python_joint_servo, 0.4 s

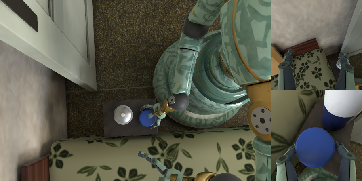R joints 21 -1 -69 79 -29 -59 153, 327 126 462, 63 21 -75, 31 -95 0, 61, tips 0 -39 97, 0 33 97. L joints 38 72 14 143 72 -81 108, 394 235 927, 84 -20 -50, -38 -87 -30, 83, tips 0 50 96, 0 -49 97. Torso joints 154. Camera 380 110 1478, -3 -9 -100, -98 19 1
right.servo_j([0.369, -0.021, -1.209, 1.380, -0.511, -1.030, 2.664])
right.gripper.move(0.061)
right.move_thumb(0.000, -0.039, 0.097)
right.move_index(0.000, 0.033, 0.097)
left.servo_j([0.665, 1.257, 0.244, 2.492, 1.251, -1.414, 1.877])
left.gripper.move(0.083)
left.move_thumb(0.000, 0.050, 0.096)
left.move_index(0.000, -0.049, 0.097)
torso.move(0.154)

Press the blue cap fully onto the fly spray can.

right.gripper.move(0.041)
right.move_thumb(0.000, -0.024, 0.097)
right.move_index(0.000, 0.013, 0.095)
